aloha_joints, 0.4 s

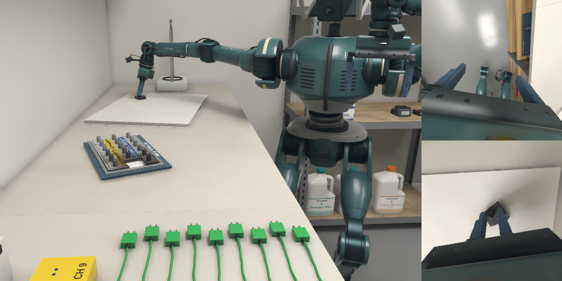R joints 81 123 -92 32 -73 75 -26, -106 -852 44, 11 -25 -96, -91 -40 0, 24. L joints 126 27 -105 81 -59 98 -128, 481 129 226, 0 0 -100, 0 -100 0, 110. Torso joints 246. Base. Camera 1433 73 391, -89 -33 -31, -35 94 0
[2.196, 0.468, -1.828, 1.412, -1.033, 1.702, -2.235, 1.00, 1.417, 2.148, -1.602, 0.554, -1.272, 1.306, -0.459, 0.22, 0.246, 0.000, 0.000, 0.000]

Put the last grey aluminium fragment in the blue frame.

[2.196, 0.468, -1.829, 1.412, -1.033, 1.702, -2.235, 1.00, 1.430, 2.149, -1.619, 0.563, -1.277, 1.290, -0.452, 0.22, 0.246, 0.000, 0.000, 0.000]
